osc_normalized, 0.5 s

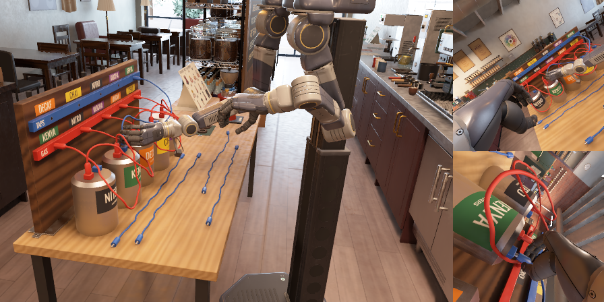R 627 -55 241, 96 -28 -8, 28 96 2, 11, tips 15 34 124, 20 60 126, 4 59 126, -13 54 122, -28 54 109. L 286 269 397, 37 -31 -88, -78 41 -47, 27, tips 15 -26 124, 21 -67 125, 4 -68 125, -13 -68 121, -27 -70 109. Base. Camera 447 1282 734, -13 -92 -37, -99 13 4

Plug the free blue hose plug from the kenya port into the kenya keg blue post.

[-0.006, -0.011, -0.126, 0.184, -0.050, -0.001, 1.00, 0.018, 0.076, -0.075, -0.001, -0.050, -0.032, 0.001, -0.032, -0.017, 0.002, -0.032, -0.016, 0.000, -0.006, 0.000, -0.007, 0.002, 0.001, 0.000, 0.000, 0.000, 0.44, 0.000, 0.000, 0.000, 0.000, 0.000, 0.000, 0.000, 0.000, 0.000, 0.000, 0.000, 0.000, 0.000, 0.000, 0.000, 0.000, 0.000, 0.000]
